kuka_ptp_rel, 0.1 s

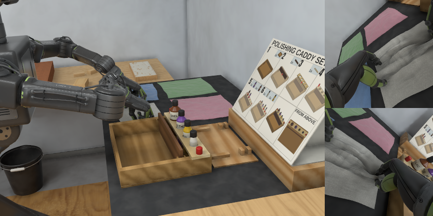R joints 77 11 -96 100 38 -83 95, 472 59 13, 2 6 -100, 100 1 2, 4, tips 16 40 121, 22 56 123, 6 62 122, -10 40 61, -21 39 55. L joints 67 67 -83 119 -137 59 -115, 469 261 16, 1 -5 -100, -100 0 -1, 53, tips 15 -11 125, 23 -75 126, 6 -83 125, -10 -41 61, -21 -40 55. Torso joints 374. Base. Camera 328 -1173 591, 17 91 -39, 98 -21 -5

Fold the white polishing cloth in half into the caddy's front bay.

R: PTP_REL {A1 -0.07, A2 -0.03, A3 -0.03, A4 -0.17, A5 -0.06, A6 0.13, A7 -0.06}
R: GRIP(11.2)
R: SET_thumb({thumb_x -0.6, thumb_y -1.1, thumb_z 0.7})
R: SET_index({index_x 1.0, index_y 1.4, index_z 1.2})
R: SET_ring({ring_x 0.0, ring_y 0.0, ring_z -0.9})
R: SET_little({little_x -0.3, little_y 0.1, little_z -1.5})
L: PTP_REL {A1 0.05, A2 0.07, A3 0.04, A4 0.10, A5 0.10, A6 0.07, A7 -0.05}
L: GRIP(35.7)
L: SET_thumb({thumb_x -0.3, thumb_y 1.3, thumb_z 0.3})
L: SET_index({index_x -0.2, index_y 1.2, index_z -0.6})
L: SET_middle({middle_x 0.0, middle_y 1.3, middle_z 0.5})
L: SET_ring({ring_x 0.0, ring_y 0.0, ring_z -0.9})
L: SET_little({little_x -0.2, little_y -0.1, little_z -1.5})
